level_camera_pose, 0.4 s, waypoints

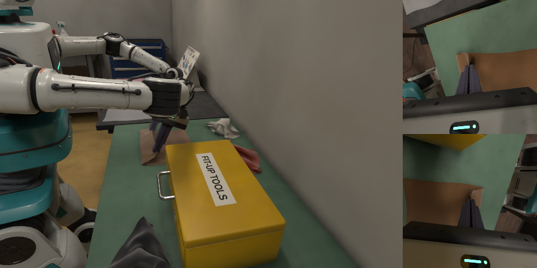R -160 469 766, -40 91 -10, -88 -41 -22, 2. L -209 470 955, -40 91 -10, 88 41 22, 2. Base. Camera 511, 1 46 89, 100 -3 0
R460617441460591490412459478002 L448618489460591490588541522002 B500500500

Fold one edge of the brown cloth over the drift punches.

R461619441460591490412459478000 L449619489460591491589541522000
